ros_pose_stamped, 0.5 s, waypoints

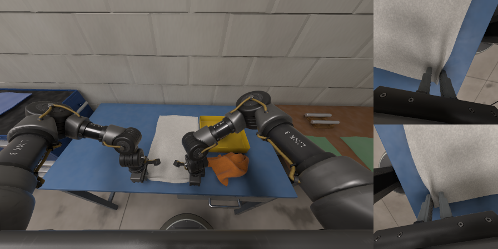R 350 -38 855, 1 0 -100, 100 -5 1, 15. L 364 215 855, 1 0 -100, -100 3 -1, 19. Base. Head 0 48. Camera 129 0 1516, 67 0 -74, 0 -100 0
right_pose: {position: {x: 0.3497, y: -0.0378, z: 0.8551}, orientation: {x: 0.723, y: 0.691, z: 0.002, w: 0.005}}
right_gripper: {position: 0.0150}
left_pose: {position: {x: 0.3637, y: 0.2147, z: 0.8554}, orientation: {x: -0.695, y: 0.719, z: -0.003, w: 0.004}}
left_gripper: {position: 0.0187}
base: {forward: 0.0000, left: 0.0000, turn_left: 0.000}
head: {pan: -0.001, tilt: 0.837}

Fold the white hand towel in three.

right_pose: {position: {x: 0.3490, y: -0.0390, z: 0.8531}, orientation: {x: 0.723, y: 0.691, z: -0.001, w: 0.001}}
right_gripper: {position: 0.0083}
left_pose: {position: {x: 0.3623, y: 0.2146, z: 0.8538}, orientation: {x: -0.695, y: 0.719, z: -0.001, w: 0.001}}
left_gripper: {position: 0.0064}
